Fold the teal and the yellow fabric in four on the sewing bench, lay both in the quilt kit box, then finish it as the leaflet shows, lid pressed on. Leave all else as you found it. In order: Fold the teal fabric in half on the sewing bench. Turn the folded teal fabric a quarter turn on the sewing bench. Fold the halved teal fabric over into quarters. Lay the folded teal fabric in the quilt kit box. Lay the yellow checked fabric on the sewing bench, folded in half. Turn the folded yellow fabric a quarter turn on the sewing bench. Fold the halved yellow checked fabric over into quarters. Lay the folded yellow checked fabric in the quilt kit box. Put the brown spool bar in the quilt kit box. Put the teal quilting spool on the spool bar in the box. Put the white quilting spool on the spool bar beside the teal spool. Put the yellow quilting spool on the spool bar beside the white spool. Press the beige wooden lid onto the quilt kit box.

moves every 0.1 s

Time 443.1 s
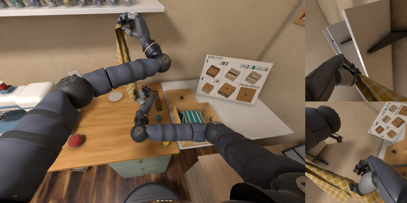C548 R484599357447486584585500553031t515524624i521570625m504569625r487570621l472572609e565609303 L470533381405490530477587457000t515458625i522447626m503449626r487453622l472451609e446558309 E492548

hold
hold
hold
hold
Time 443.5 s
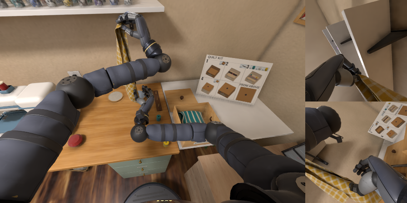C548 R484599357447486584585500553031t515524624i521570625m504569625r487570621l472572609e565609303 L470533381405490529478587457000t515458625i522447626m503449626r487453622l472451609e446558309 E492548

hold
hold
hold
hold
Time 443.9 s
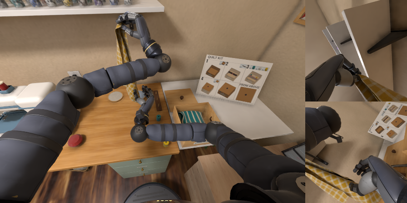C548 R484599357447486584585500553031t515524624i521570625m504569625r487570621l472572609e565609303 L470533381405490529478587457000t515458625i522447626m503449626r487453622l472451609e446558309 E492548

hold
hold
hold
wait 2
R497499511
